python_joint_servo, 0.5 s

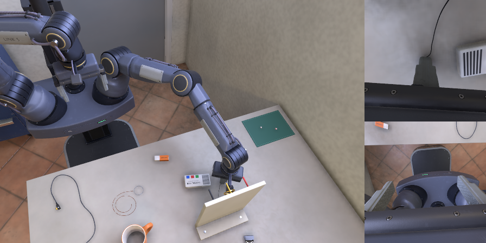R joints -52 22 6 77 -13 97 58, 305 49 394, 0 0 -100, 0 -100 0, 110. L joints 28 67 21 38 -40 73 -46, 632 435 12, 0 0 -100, -60 -80 0, 0. Torso joints 498. Base. Camera 886 72 1026, -48 27 -83, 42 91 6
right.servo_j([-0.907, 0.388, 0.103, 1.352, -0.225, 1.701, 1.012])
right.gripper.move(0.110)
left.servo_j([0.488, 1.163, 0.373, 0.658, -0.699, 1.280, -0.812])
left.gripper.move(0.000)
torso.move(0.498)
base.move(0.000, 0.000, 0.000)

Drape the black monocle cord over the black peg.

right.servo_j([-0.907, 0.387, 0.103, 1.355, -0.225, 1.699, 1.013])
left.servo_j([0.494, 1.033, 0.416, 0.796, -0.636, 1.264, -0.481])
